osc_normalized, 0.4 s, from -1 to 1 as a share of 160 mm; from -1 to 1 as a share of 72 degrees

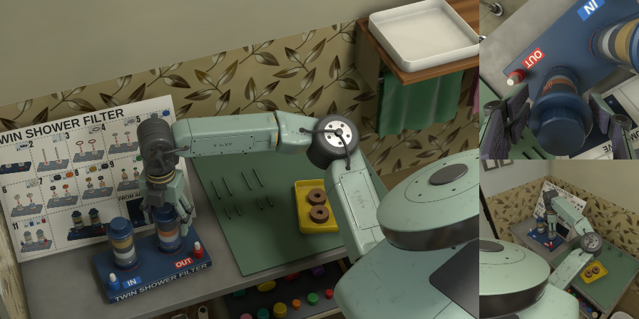R 723 154 108, 0 0 -100, 84 55 0, 74. Base. Camera -268 741 1443, 55 -44 -71, -65 -75 -3

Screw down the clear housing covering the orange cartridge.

[-0.002, -0.001, 0.099, 0.000, 0.000, 0.000, -0.23, 0.000, 0.000, 0.000]
